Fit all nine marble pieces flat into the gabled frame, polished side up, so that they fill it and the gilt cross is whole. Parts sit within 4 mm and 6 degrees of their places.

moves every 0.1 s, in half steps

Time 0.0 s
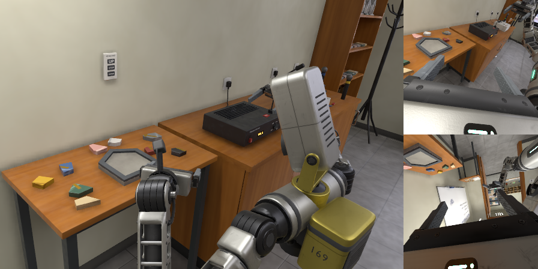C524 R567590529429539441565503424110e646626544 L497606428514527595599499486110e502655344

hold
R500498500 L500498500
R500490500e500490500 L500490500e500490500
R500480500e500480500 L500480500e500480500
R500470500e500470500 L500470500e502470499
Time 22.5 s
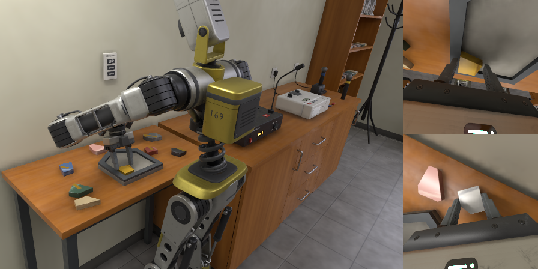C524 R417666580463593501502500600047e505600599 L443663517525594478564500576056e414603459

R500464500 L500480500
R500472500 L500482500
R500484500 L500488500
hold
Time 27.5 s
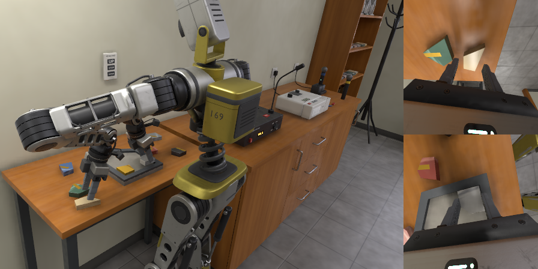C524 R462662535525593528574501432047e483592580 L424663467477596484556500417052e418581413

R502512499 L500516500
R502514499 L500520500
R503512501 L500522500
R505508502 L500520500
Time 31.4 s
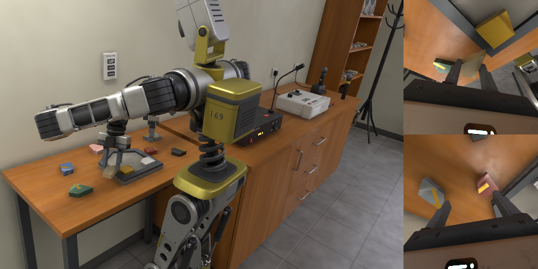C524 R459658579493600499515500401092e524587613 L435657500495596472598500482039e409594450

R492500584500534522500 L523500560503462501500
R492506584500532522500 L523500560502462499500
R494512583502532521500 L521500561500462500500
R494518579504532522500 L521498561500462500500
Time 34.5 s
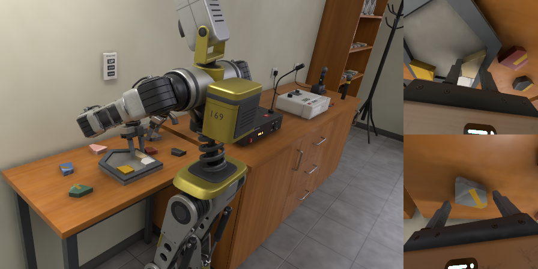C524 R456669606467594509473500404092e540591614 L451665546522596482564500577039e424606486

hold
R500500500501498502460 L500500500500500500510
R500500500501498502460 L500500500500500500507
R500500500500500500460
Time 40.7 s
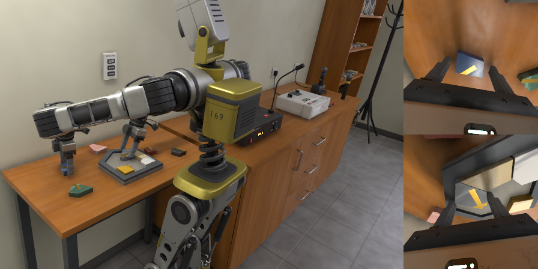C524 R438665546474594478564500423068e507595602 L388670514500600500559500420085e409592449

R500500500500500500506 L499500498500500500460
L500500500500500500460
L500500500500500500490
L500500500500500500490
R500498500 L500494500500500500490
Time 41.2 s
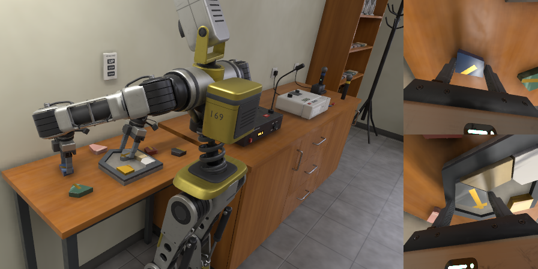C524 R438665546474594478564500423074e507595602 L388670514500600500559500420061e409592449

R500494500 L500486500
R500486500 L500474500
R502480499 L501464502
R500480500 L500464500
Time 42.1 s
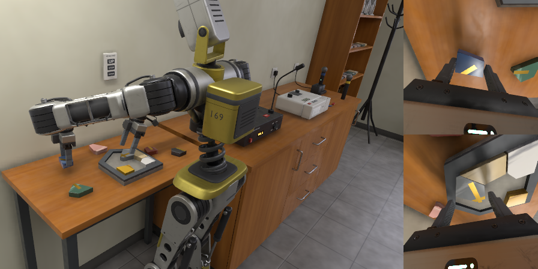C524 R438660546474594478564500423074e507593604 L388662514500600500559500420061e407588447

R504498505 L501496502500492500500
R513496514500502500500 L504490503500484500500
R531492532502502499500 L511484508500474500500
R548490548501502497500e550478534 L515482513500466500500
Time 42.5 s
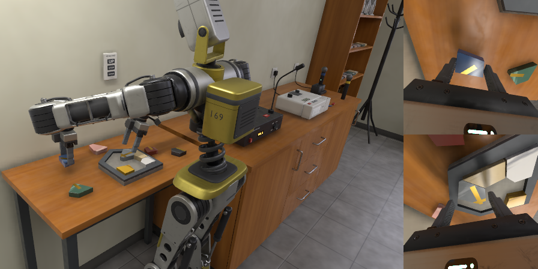C524 R440659548474594479564500423074e510592606 L389660515500600500566500425061e407588447

R560494560501502497500 L520484515500464500500
R565500564 L521488516500464500500
R564514562502502499500 L523494515500462500500
R558524554 L523498515500462500500
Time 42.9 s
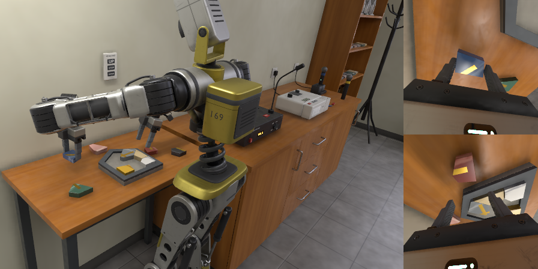C524 R454659563474595480562501422074e526588613 L393658518500600500586500448061e407588449

R540524536501502497500 L523500515501462502500
R520518519 L521500516501462502500
R506510508 L521500516500462500500
R502504504 L521498516500462500500
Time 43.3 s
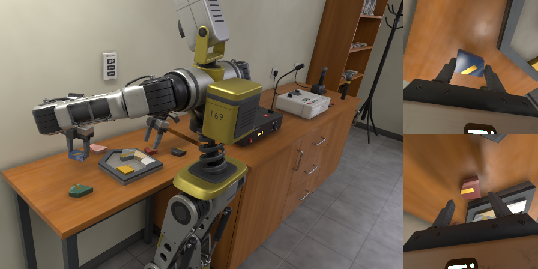C524 R460663568475595481562500421074e532588615 L398658521499600500596500471061e408590451

L523498515500462500500
L523500515500462500500
L524500517500462500500
L522500518500462500500
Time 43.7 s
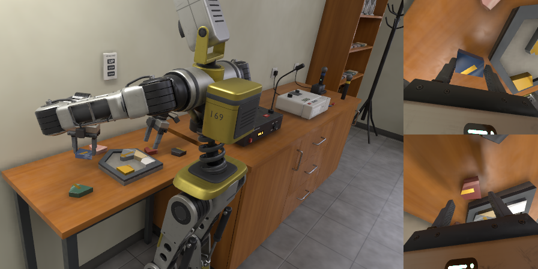C524 R460663568475595481562500421074e532588615 L403658525500600500600500503061e408591454

L521498516500462500500
L523498515500462500500
L523500515501462502500
L521500516501462502500
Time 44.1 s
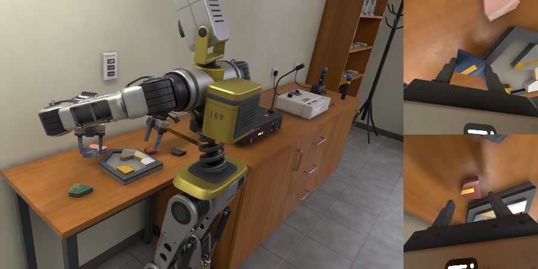C524 R460663568475595481562500421074e532588615 L407657528500600499596500527061e409593457

L521500516500462500500
L523500515500462500500
L523500515500462500500
L521498516500462500500e503502516
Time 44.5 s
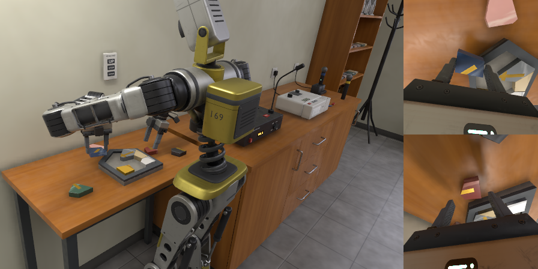C524 R460663568475595481562500421074e532588615 L412658532500600500585500553061e410595461

L521498516500462500500
L521500516500464500500
L523500515500464500500
L524500517500462500500
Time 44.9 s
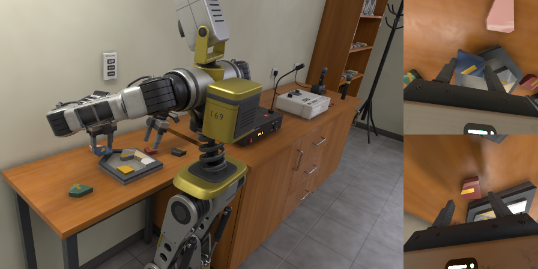C524 R460663568475595481562500421074e532588615 L417658536500600499564500577061e411597464

L523498515501462502500
L521498516501462502500
L521498516500462500500
L521500516500462500500
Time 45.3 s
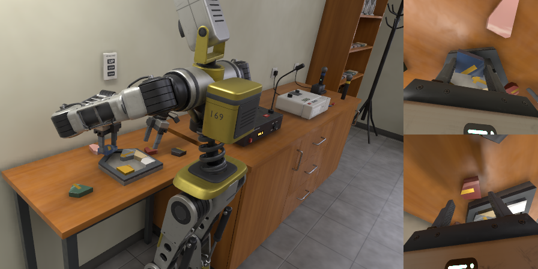C524 R460663568475595481562500421074e532588615 L422658539500600499540501592061e413599468

L523502515500462500500
L523504515500462500500
L520506515500462500500
L518506514503464501500
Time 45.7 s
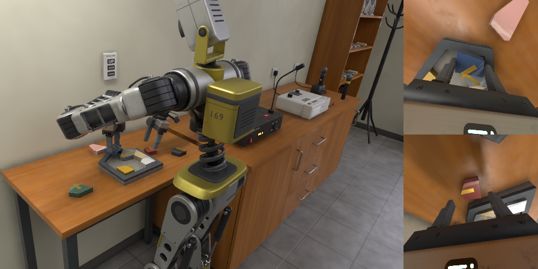C524 R460663568475595481562500421074e532588615 L427658543500600499512501599061e415602472

L513506509503472501500
L507504505500480500500
hold
L500500500500496500500
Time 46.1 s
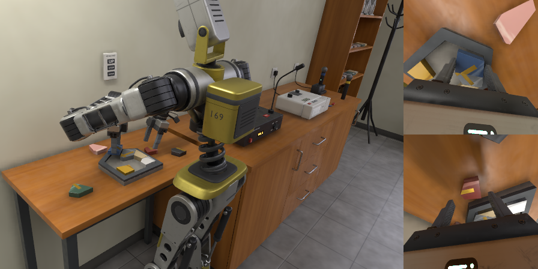C524 R460663568475595481562500421074e532588615 L428660544500600500496500600061e417603473

hold
hold
L503500501
L503504501
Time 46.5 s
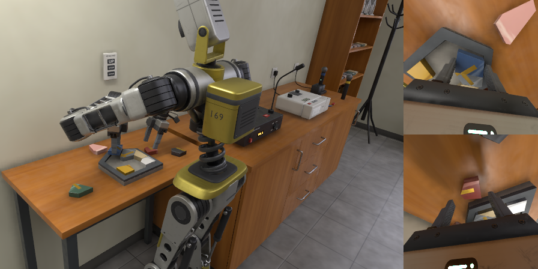C524 R460663568475595481562500421074e532588615 L428660544500600500496500600061e417604473

R500504500 L502510499
R499508498 L500516500
R501516497 L500520500
R502520499 L501520502
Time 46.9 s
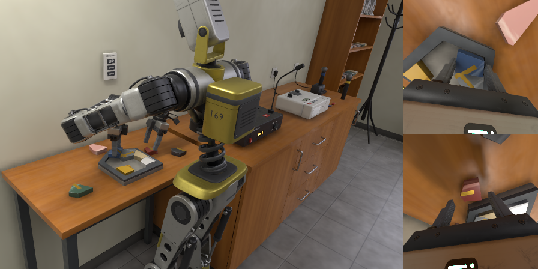C524 R460665568475595481562500421074e532589614 L429663544500600500496500600061e417605473

R502522499 L500516504
R500522500 L501510506
R500516500 L500506504
R500508500
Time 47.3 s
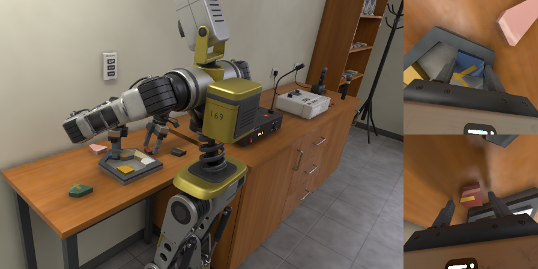C524 R460669568475595481562500421074e531591613 L429666545500600500496500600061e418606474

hold
hold
R500500500500500500460 L500502500500500500510
R500500500500500500460 L500502500500500500506
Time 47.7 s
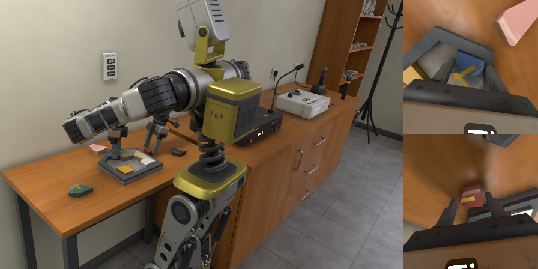C524 R460669568475595481562500421050e531591613 L429666545500600500496500600071e418606474

R500500500500500500460
R500500500500500500490
R500498500500500500490
R500494500500500500490 L500496500
R500486500 L500492500
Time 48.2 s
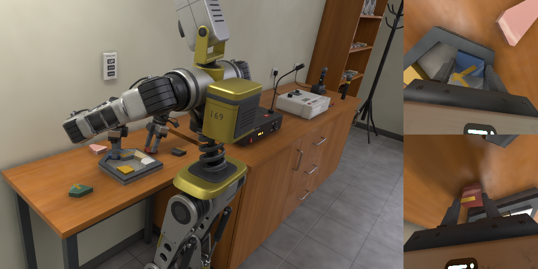C524 R460669568475595481562500421048e531591613 L429666545500600500496500600067e418606474

R500474500 L500486500
R500466500 L500480500
R500466500 L500478500
R500472500e501480506 L500482500
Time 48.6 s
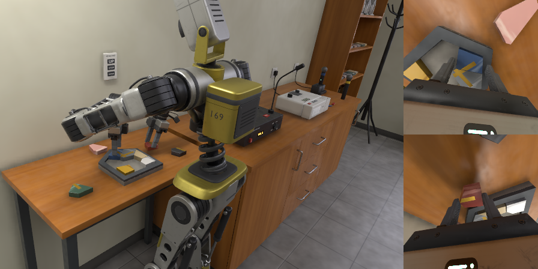C524 R460662568475595481562500421048e532589614 L429661545500600500496500600067e418604474

R500484500 L500490500
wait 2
L500500500
hold
L498498501498506501500
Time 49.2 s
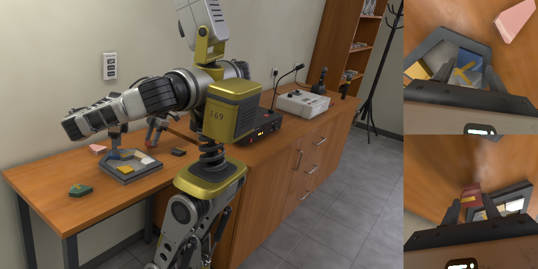C524 R460661568475595481562500421048e532587615 L429661545500600500496500600067e417604474

L496496502499516503526
L491492504500526504500
R500498500 L486490507501534506500
R498494492500498500500 L484492508501536506500
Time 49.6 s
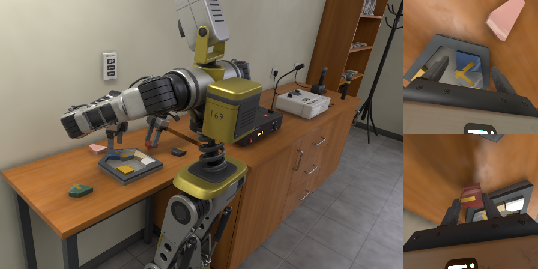C524 R460661568475595481562500421048e532587615 L427659546497600500513500599093e416602475

R495490480500496500500 L485494510501538506500
R491484453500492500500 L483496511503538505500
R487482426500490500500 L481498511503538505500
R484484408500488500500 L480500510503538505500
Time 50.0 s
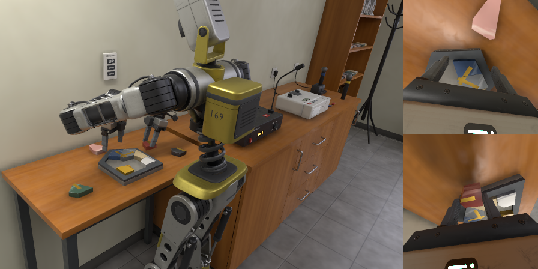C524 R459658559477595480566500425048e526588613 L423658548493600503541500591093e415599475

R482490400500488500500 L480500510503538505500
R483496397500488500500 L482500509504536505500
R483502397498488501500e423522455 L483500511504536505500
R482506404498488501500 L483500511504538505500
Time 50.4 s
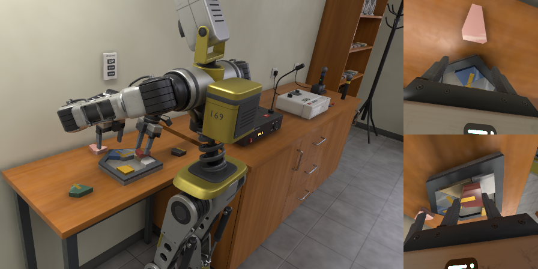C524 R455657537479595478572500431048e510593606 L419658550490599508564500577093e414597475

R484506417500488500500 L484500512504538505500
R492504442500492500500 L485500510504538505500
R496502469500494500500 L485500510504538505500
R498502487 L484500512506536504500
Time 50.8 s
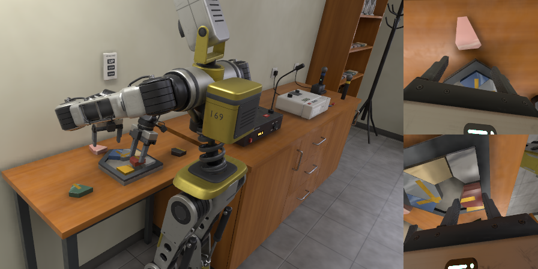C524 R453658524480595476577500436048e501596598 L416658552490599514583501555093e413596474

L484498512505536502500
L483498511505538502500
L486500511505538502500
L486500511507538501500
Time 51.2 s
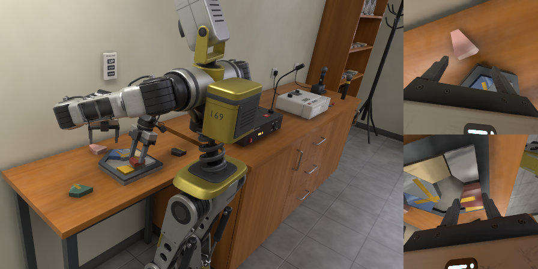C524 R453659523480595476577500436048e501596598 L413658555493598520594500534093e412594472

L486500511507538501500
L485498510507538501500
L486500509507538501500
L486500511506536499500
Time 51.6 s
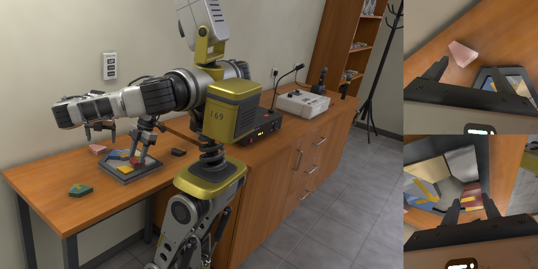C524 R453659523480595476577500436048e501596598 L409658557499596526600500502093e411594471

L487500511506538499500
L487498511506538499500
L486500509506538499500
L487504511505538497500
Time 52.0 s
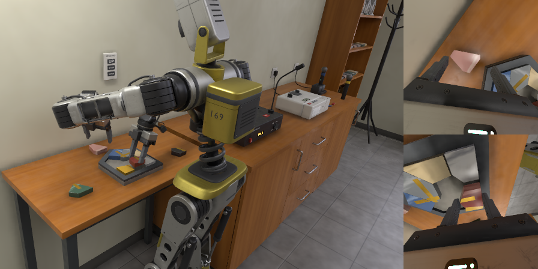C524 R453659523480595476577500436048e501596598 L406658559508595530597500475093e412594472

L488510508505538497500
L490516507505538497500
L490520507505536497500
L494518505505530497500
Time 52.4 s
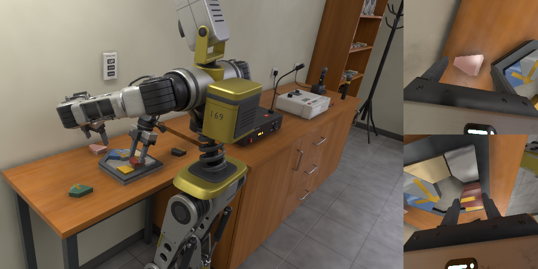C524 R453659523480595476577500436048e501596598 L404661561517594530588500452093e414595477

L497514504504520498500
L500508500502510499500
L500502500
hold
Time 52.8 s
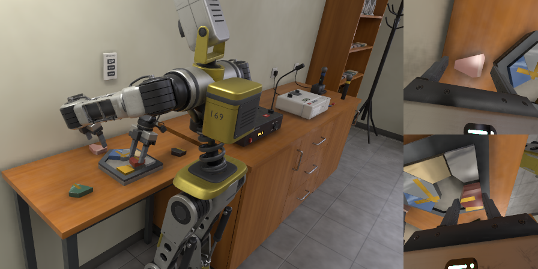C524 R453659523480595476577500436048e501596598 L404663561522593530581500441093e415596478

hold
R500502500
R500504500
R500510500 L498504501
R500516500 L498508501
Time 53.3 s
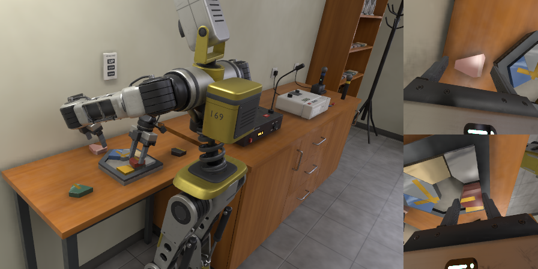C524 R453659523480595476577500436048e501596597 L403663561522593530581500441093e415596479

R500520500 L498516501
R501520497 L500520500
R503516496 L500522500
R503512496 L500520500
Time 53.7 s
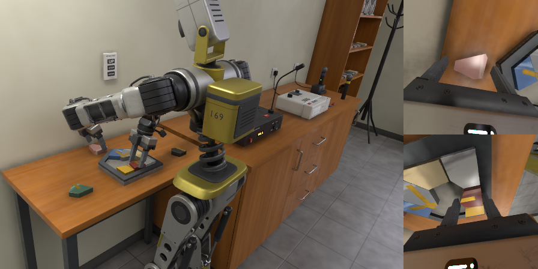C524 R453664523480595476577500436048e501599597 L403667561522593530581500441093e416598480

L500514500
R500502500 L500508500
L500504500
R500500500
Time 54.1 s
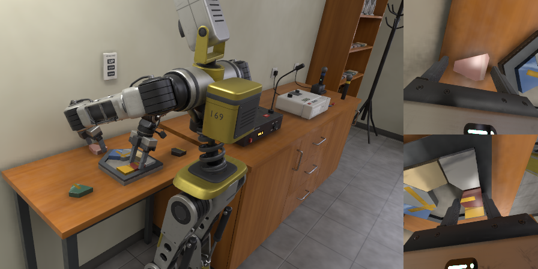C524 R453665523480595476577500436048e501599596 L403669561522593530581500441093e417599481

hold
R500500500500500500510 L500500500500500500460
R500500500500500500506 L500500500500500500460
L500500500500500500460
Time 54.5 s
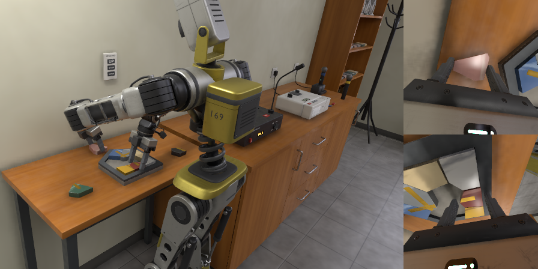C524 R453665523480595476577500436054e501599596 L403669561522593530581500441069e417599481

L500500500500500500490
L500498500500500500490
R500496500 L500494500500500500490
R500492500 L500486500
R500486500 L500474500
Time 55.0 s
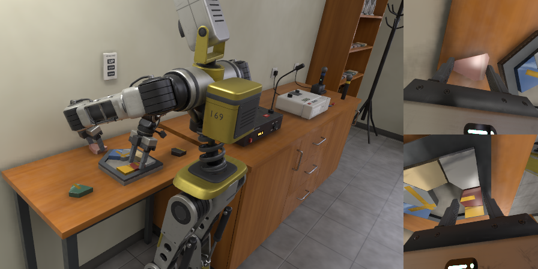C524 R453664523480595476577500436054e501599596 L403669561522593530581500441070e416598480

R500482500 L500464500
R500482500 L500464500
R500484500 L500470500
R500488500 L500484500
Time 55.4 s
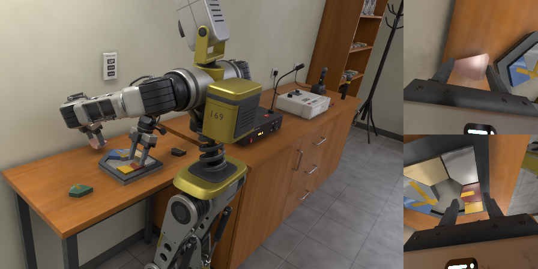C524 R453661523480595476577500436054e501597597 L403662561521593530581500441070e414595478

hold
R500500500
hold
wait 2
R505498506502502499500 L503494496500494500500
